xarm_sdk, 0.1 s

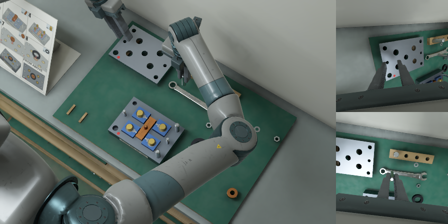R 656 -82 114, 1 0 -100, -1 -100 0, 13. L 686 181 80, -1 -42 -91, 0 -91 42, 35. Base. Camera -10 -527 1658, 32 25 -92, 57 -82 -3
right.set_servo_cartesian([655.8, -81.8, 114.5, -180.0, -0.6, -0.5])
right.set_gripper_position(83)
left.set_servo_cartesian([686.4, 180.9, 79.7, 155.2, 0.3, -0.2])
left.set_gripper_position(234)
base.move(0.0, 0.0, 0.0)

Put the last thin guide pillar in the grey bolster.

right.set_servo_cartesian([596.8, -40.0, 113.5, -180.0, 0.0, -0.5])
right.set_gripper_position(43)
left.set_servo_cartesian([686.4, 180.8, 79.7, 155.2, 0.3, -0.2])
base.move(0.2, 0.0, 0.0)
